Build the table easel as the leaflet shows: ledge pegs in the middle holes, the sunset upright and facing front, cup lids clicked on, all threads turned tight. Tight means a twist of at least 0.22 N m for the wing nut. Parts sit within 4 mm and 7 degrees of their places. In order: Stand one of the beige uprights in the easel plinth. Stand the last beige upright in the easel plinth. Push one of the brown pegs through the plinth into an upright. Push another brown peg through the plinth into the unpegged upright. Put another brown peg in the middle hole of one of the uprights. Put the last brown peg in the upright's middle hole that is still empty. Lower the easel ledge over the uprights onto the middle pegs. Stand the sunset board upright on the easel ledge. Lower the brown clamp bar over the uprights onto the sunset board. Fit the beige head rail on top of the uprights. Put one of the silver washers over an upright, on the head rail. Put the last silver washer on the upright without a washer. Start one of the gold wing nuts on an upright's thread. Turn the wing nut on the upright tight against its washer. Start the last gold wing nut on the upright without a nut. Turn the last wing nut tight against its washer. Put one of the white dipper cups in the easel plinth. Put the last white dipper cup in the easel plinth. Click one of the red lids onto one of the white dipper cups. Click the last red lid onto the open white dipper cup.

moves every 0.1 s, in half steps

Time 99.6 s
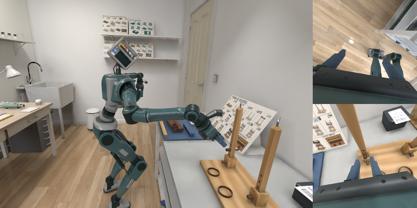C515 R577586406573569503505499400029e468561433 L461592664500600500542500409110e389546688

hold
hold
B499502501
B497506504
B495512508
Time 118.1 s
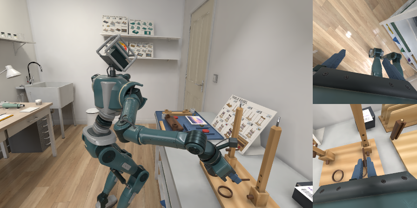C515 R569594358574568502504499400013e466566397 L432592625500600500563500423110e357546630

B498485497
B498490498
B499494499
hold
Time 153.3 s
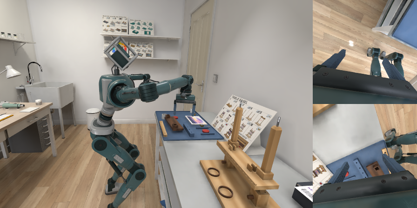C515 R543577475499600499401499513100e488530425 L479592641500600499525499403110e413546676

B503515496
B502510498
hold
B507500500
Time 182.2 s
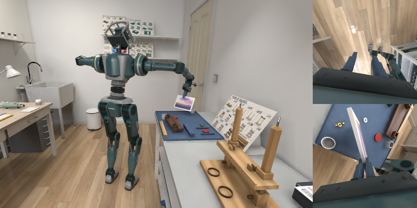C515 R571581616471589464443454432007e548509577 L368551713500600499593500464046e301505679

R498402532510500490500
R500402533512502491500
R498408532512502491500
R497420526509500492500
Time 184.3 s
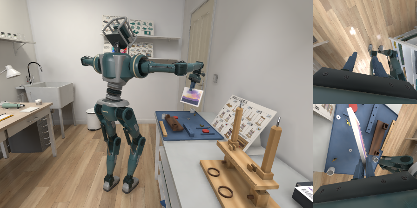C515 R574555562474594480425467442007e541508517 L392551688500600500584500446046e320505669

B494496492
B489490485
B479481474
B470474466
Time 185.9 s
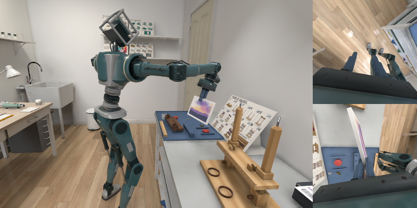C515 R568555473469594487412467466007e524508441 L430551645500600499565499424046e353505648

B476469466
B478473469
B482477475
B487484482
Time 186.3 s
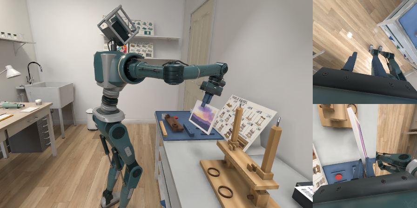C515 R563555446468594490409467473007e516508417 L440551629500600499559500419046e365505639

B493491490
B497496495
B497494494
B494487487
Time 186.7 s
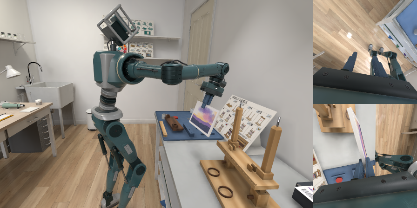C515 R562555441468594490409467475007e513508410 L442552627500600499557499418046e368505636

B489479480
B486472475
B484469472
B483468470
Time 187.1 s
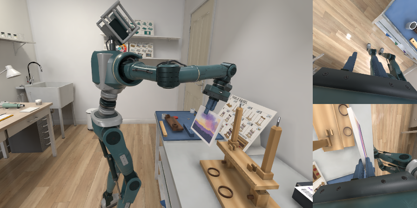C515 R557555415468594493407467483007e508508392 L454551610499600499550500414046e379505627

B483468470
B485470472
B487474476
B489480481
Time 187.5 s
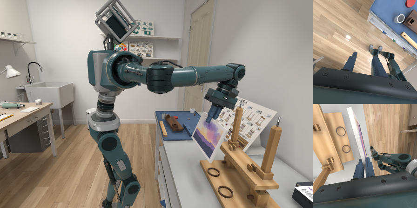C515 R552555393467594496406467490007e499508371 L462551595499600499544500410046e390505616

B493486487
hold
hold
hold
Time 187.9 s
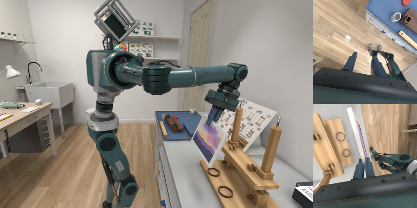C515 R550555386467594496406467492007e496508365 L465551590499600499542500409046e393505613

hold
hold
hold
hold
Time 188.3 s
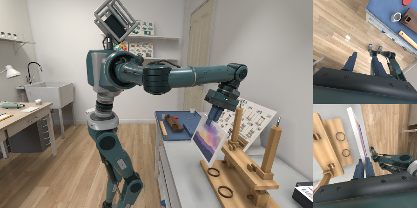C515 R549555386467594496406467492007e496508365 L465551590499600499542500409046e393505613

hold
hold
R508496499500500497500
R523490500499500494500
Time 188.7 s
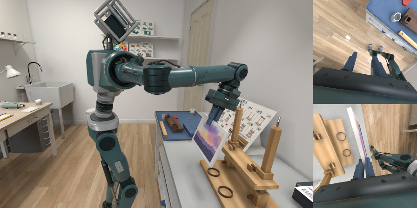C515 R551554386468595496406468492007e496508365 L465551590499600499542500409046e393505613

R550478498500502487500
R575470498500504480500
R594468498503504474500
R602474497502504471500
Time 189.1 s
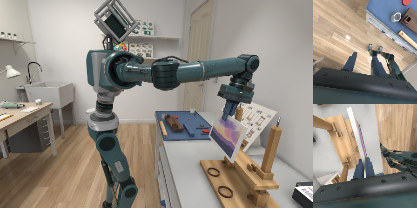C515 R568548386483599499402483494007e503505369 L465551590499600499542500409046e393505613

R599490494501504473500
R585508496499502476500
R559514496499500482500
R532512498500500490500
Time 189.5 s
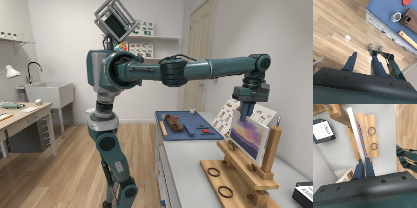C515 R583549385497600499400497495007e510503375 L465551590499600499542500409046e393505613

R512506497
R503500500500500497500
hold
hold
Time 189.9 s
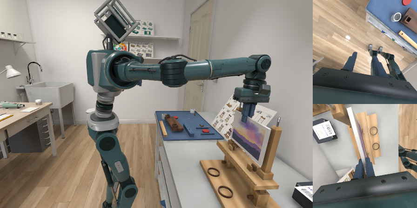C515 R584550385500600499400500495007e510504375 L465551590499600499542500409046e393505613

R500500500
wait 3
R499502502
R499504502
R496510502
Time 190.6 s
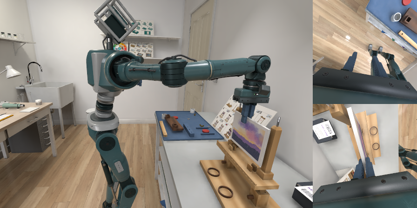C515 R584551385500600499400500495007e510504375 L465551590499600499542500409046e393505613

R492516504500502497500
R492520504
R494520501
R499516502
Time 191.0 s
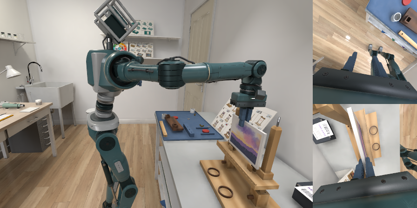C515 R583555385501600499400501496007e508505373 L465551590499600499542500409046e393505613

R499514502
R499510502
R498506499
hold
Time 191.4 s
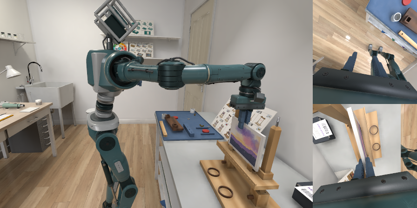C515 R583557386501600499400501496007e508505373 L465551590499600499542500409046e393505613

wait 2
R500500500
R500504500
R500510500499502504500
R500514500499502507500
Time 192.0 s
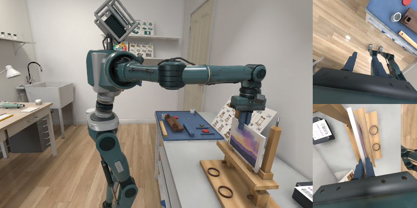C515 R583559385500600499400500496007e509505373 L465551590499600499542500409046e393505613

R500516500501500508500
R498514499501500508500
R496510499499500507500
hold
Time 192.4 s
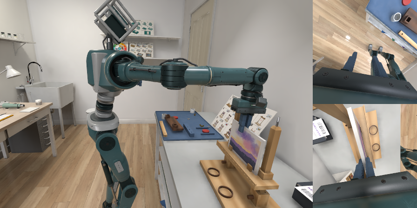C515 R584561386498600499400498496007e511506375 L465551590499600499542500409046e393505613

R493504499499500507500
hold
hold
R497502500500500503521
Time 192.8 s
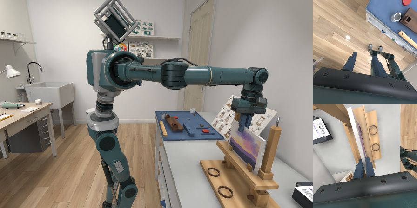C515 R584561386497600499400497496007e511506375 L465551590499600499542499409046e393505613

R500500500500500500500
R502492501
R500484503
R499470502
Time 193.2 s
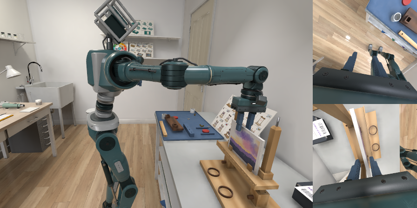C515 R583559386497600499400497496028e511506375 L465551590499600499542500409046e393505613

R497456500
R490452500
R478456498
R461468497
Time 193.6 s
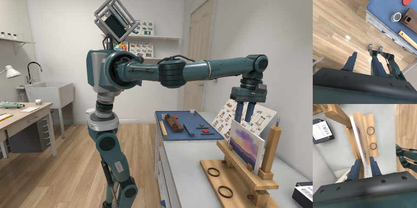C515 R580549386497600499400497496028e509504374 L465551590499600499542499409046e393505613

R446480498
R437490496
R436494498
R440494499
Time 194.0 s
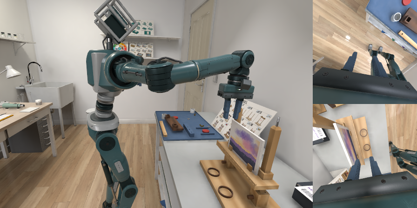C515 R567547385498600499400498496028e499506366 L465551590499600499542499409046e393505613

R447494499
R464496500
R480498500
hold
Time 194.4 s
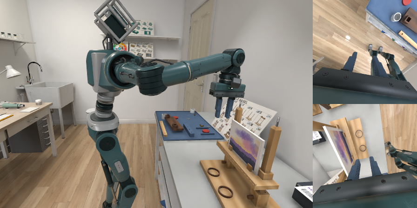C515 R560546385497600499400497496028e492508363 L465551590499600499542499409046e393505613

hold
R500500500
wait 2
R499504504500500500540
R499508514500500500540
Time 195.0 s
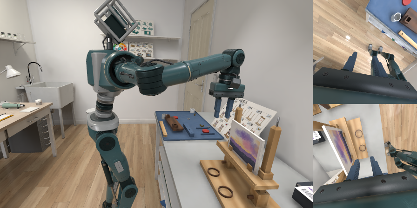C515 R560546385497600499400497496032e492508363 L465551590499600499542500409046e393505613

R498518532500502500540
R496528550500502500540
R496536566500502500540
R495540575500502500540
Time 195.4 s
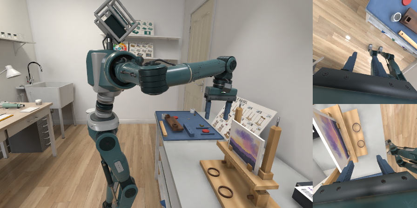C515 R559553397497600499400497497072e494508364 L465551590499600499542500409046e393505613

R495538570500502500536
R495532558
R497522539
R500512520
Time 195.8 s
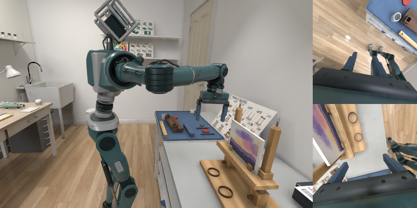C515 R558559408497600498400497498104e498507366 L465551590499600499542500409046e393505613

R499504507
hold
hold
B500501501
R500500500 B502503510
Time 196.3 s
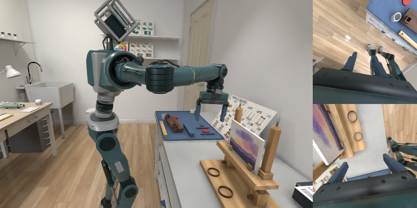C515 R558559409497600499400497498104e498507366 L464551591499600499542500409046e393505613

B505508527
B507514545
R499498504500500500500 B509519556
B510520559
